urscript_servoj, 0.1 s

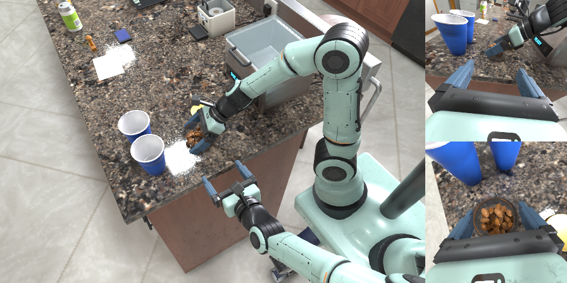R joints 44 -13 -12 132 79 23 65, 237 -485 38, 67 -21 -71, -29 -96 0, 94. L joints -27 37 20 115 109 29 20, 231 -297 84, -3 -97 -26, -100 3 0, 94. Torso joints 283. Camera 410 53 811, -24 -52 -82, -87 49 -6
servoj([0.7695, -0.2211, -0.2098, 2.2971, 1.3756, 0.4045, 1.1422]) # right
rq_move(0) # right
servoj([-0.4782, 0.6527, 0.3496, 2.0020, 1.8956, 0.5026, 0.3453]) # left
rq_move(0) # left
set_torso([0.283])

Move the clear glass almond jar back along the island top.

rq_move(109) # right
